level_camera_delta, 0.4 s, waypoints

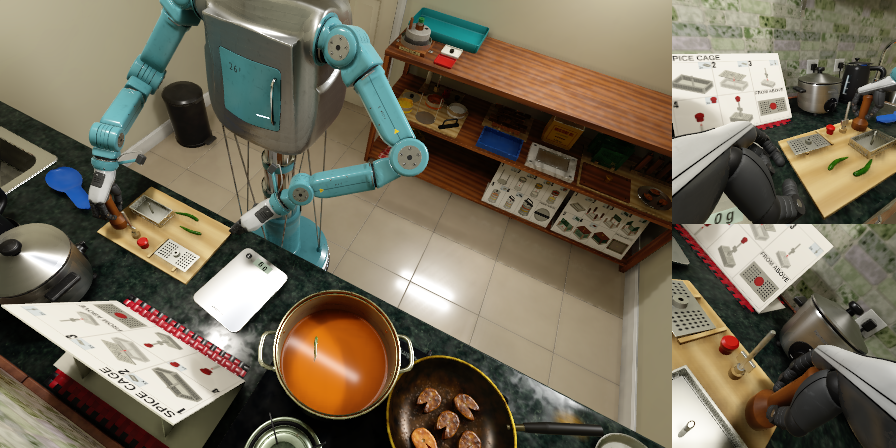R -578 911 686, 0 100 0, -32 0 -95, 16, tips 16 32 123, 23 63 124, 5 64 124. L -199 862 634, -54 77 35, 55 0 84, 11, tips 18 -28 107, 18 -65 108, 7 -44 74. Base. Camera 1841, 7 80 60, 100 -9 0

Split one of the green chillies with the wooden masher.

R500498500500500500485t502525490i498489496m500487494 L500500501500500500501t500500500i500500500m500500500 B500501500
